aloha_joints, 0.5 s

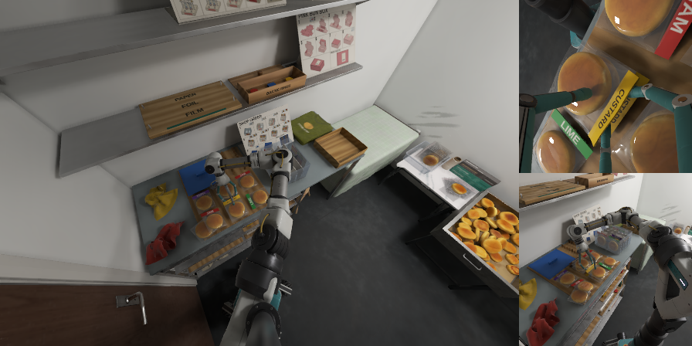R joints 55 82 -63 109 109 -97 64, 340 -425 62, -40 31 -87, 68 -53 -50, 46, tips 0 -27 200, 27 15 200, -26 15 200. Torso joints 391. Base. Head -68 56. Camera 17 -77 1054, 20 -51 -84, -93 -37 0
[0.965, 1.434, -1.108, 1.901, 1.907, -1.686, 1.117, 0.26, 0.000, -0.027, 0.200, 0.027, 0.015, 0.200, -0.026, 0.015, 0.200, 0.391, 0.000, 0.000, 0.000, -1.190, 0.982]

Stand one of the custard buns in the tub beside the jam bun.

[0.966, 1.430, -1.108, 1.892, 1.905, -1.690, 1.111, 0.05, 0.000, -0.012, 0.199, 0.009, 0.005, 0.199, -0.009, 0.005, 0.199, 0.391, 0.000, 0.000, 0.000, -1.188, 0.982]
